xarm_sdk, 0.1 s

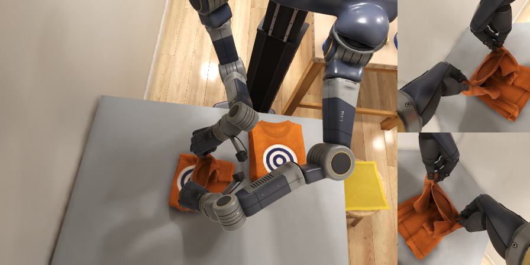R 431 -31 940, 1 -2 -100, 68 -73 2, 0, tips 13 40 124, 22 51 126, 1 53 126, -13 47 122, -28 49 109. L 569 16 944, 0 -1 -100, 9 100 -1, 0, tips 16 -43 125, 22 -58 126, 3 -57 127, -12 -48 122, -28 -50 109. Base. Camera 710 122 1890, -33 -20 -92, -49 87 -1
right.set_servo_cartesian([430.9, -30.9, 940.1, 179.1, 0.4, 43.0])
right.set_gripper_position(0)
right.move_thumb(13.4, 39.7, 124.4)
right.move_index(21.7, 50.7, 125.8)
right.move_middle(0.8, 53.1, 125.7)
right.move_ring(-12.6, 46.9, 121.9)
right.move_little(-27.5, 48.7, 109.3)
left.set_servo_cartesian([569.1, 16.3, 943.7, -179.2, 0.3, 175.0])
left.set_gripper_position(0)
left.move_thumb(15.6, -43.4, 125.3)
left.move_index(21.7, -58.5, 126.5)
left.move_middle(2.6, -56.6, 126.6)
left.move_ring(-12.2, -48.4, 122.0)
left.move_little(-28.0, -50.2, 109.2)
base.move(0.0, 0.0, 0.0)

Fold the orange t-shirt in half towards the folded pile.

right.set_servo_cartesian([433.9, -39.4, 929.1, 178.5, 0.6, 43.0])
right.move_thumb(21.9, 84.6, 96.6)
right.move_index(17.7, 23.0, 110.6)
right.move_middle(4.7, 39.6, 118.7)
right.move_ring(-12.5, 47.6, 121.9)
left.set_servo_cartesian([572.1, 7.7, 932.8, -178.3, 0.8, 175.0])
left.move_thumb(21.5, -91.0, 96.6)
left.move_index(19.0, -30.4, 113.0)
left.move_middle(4.9, -39.9, 118.0)
left.move_ring(-12.2, -48.3, 122.0)
left.move_little(-27.9, -50.1, 109.3)
